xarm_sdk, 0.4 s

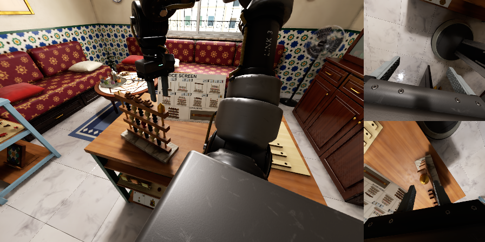R 353 -398 1114, 0 0 -100, 25 97 0, 42. L 377 87 975, 0 0 -100, -97 -22 0, 110. Base. Head -62 40. Camera 91 -76 1338, 36 -68 -64, -88 -47 0
right.set_servo_cartesian([352.9, -398.3, 1113.7, -179.8, -0.1, 165.6])
right.set_gripper_position(325)
left.set_servo_cartesian([376.6, 86.6, 974.6, -179.9, -0.1, -77.1])
left.set_gripper_position(850)
base.move(0.0, 0.0, 0.0)
head.move(-61.7, 39.9)

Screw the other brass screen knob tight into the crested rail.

right.set_servo_cartesian([352.6, -397.5, 1118.5, -179.8, -0.1, 165.7])
left.set_servo_cartesian([376.2, 87.4, 974.5, -179.9, -0.1, -77.1])
head.move(-61.6, 39.9)
